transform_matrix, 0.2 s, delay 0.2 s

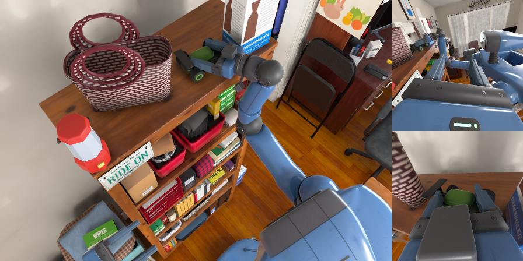R 611 -182 1888, 95 29 -14, 30 -96 0, 78. L 299 298 1902, -10 -100 -1, -93 9 -36, 57. Camera 115 292 2627, 36 -32 -87, -68 -73 -2
right matrix: 0.131 0.296 0.946 0.611 0.045 -0.955 0.293 -0.182 0.990 0.004 -0.139 1.888; gripper: 0.078
left matrix: -0.364 -0.926 -0.097 0.299 0.025 0.094 -0.995 0.298 0.931 -0.364 -0.011 1.902; gripper: 0.057

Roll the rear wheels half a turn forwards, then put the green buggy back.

right matrix: 0.131 0.296 0.946 0.606 0.045 -0.955 0.293 -0.184 0.990 0.004 -0.138 1.889
left matrix: -0.364 -0.927 -0.097 0.299 0.025 0.094 -0.995 0.298 0.931 -0.364 -0.011 1.902
